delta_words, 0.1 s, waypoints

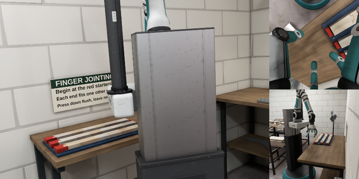R 88 288 1362, 2 100 -1, -56 2 83, 84, tips 0 -51 147, 113 -36 129, 29 40 147, -29 40 147, -113 -37 129. Base. Camera 439, -1 15 99, 100 7 0

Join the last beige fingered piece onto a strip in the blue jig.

done
